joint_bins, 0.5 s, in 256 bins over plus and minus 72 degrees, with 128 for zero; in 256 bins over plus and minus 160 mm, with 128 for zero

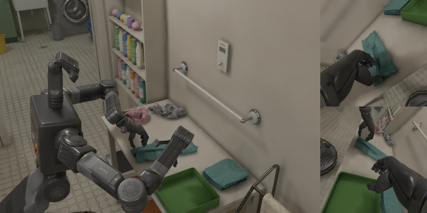R joints 79 69 -58 102 111 -77 -44, 464 -289 893, 0 0 -100, 26 96 0, 44, tips 15 17 124, 21 77 125, 4 77 126, -13 77 122, -27 79 109. L joints 88 19 -89 124 43 -98 94, 410 -16 812, 0 1 -100, -99 13 0, 35, tips 15 -22 124, 21 -72 126, 4 -72 125, -12 -73 122, -28 -74 109. Torso joints 183. Base. Camera -72 -1310 1841, 37 78 -50, 90 -44 -2

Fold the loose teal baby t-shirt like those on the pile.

128 128 128 128 128 128 128 118 128 128 128 128 128 128 128 128 128 128 128 128 128 128 128 126 127 126 126 125 129 128 94 128 128 128 128 128 128 128 128 128 128 128 128 128 128 128 128 128 128 128
